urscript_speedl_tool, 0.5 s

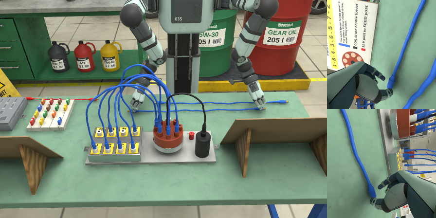R -157 830 1048, -50 87 0, 0 0 -100, 14, tips 13 20 104, 13 59 106, 5 36 62, -9 34 56. L 424 830 1047, 50 87 0, 0 0 100, 14, tips 13 -20 104, 13 -58 105, 5 -37 62, -8 -34 55. Base. Camera 856, -1 63 78, 100 2 0

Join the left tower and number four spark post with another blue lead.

speedl(in_tool([0.013, 0.001, 0.021, 0.00, 0.00, 0.00]), a=5) # right
rq_move(210) # right
set_thumb([0.000, 0.000, 0.000]) # right
set_index([0.000, 0.000, 0.000]) # right
set_middle([0.000, 0.000, 0.000]) # right
set_ring([0.000, 0.000, 0.000]) # right
speedl(in_tool([0.013, 0.002, 0.020, 0.00, 0.00, 0.00]), a=5) # left
rq_move(209) # left
set_thumb([0.000, 0.000, 0.000]) # left
set_index([0.000, 0.000, 0.000]) # left
set_middle([0.000, 0.000, 0.000]) # left
set_ring([0.000, 0.000, 0.000]) # left
set_base([0.000, 0.000, 0.000])
